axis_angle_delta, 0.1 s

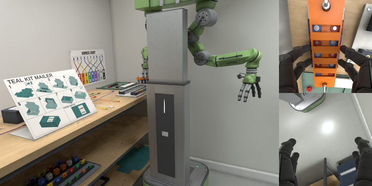R 40 -479 37, 0 0 -100, 89 -46 0, 126, tips 18 -74 147, 18 74 147, -18 74 147, -18 -74 147. L 344 436 84, 0 0 -100, -98 -18 0, 63, tips 18 39 146, 18 -40 146, -18 -40 146, -18 39 146. Base. Camera -1335 -569 370, 82 54 -22, 54 -84 -5

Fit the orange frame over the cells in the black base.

right position: 0.0 0.0 0.0
left position: 0.0 0.0 0.0; gripper: 6.9; thumb: 0.0 0.2 0.0; index: 0.0 -0.2 0.0; middle: 0.0 -0.2 0.0; ring: 0.0 0.3 0.0
base: 0.0 0.0 0.0
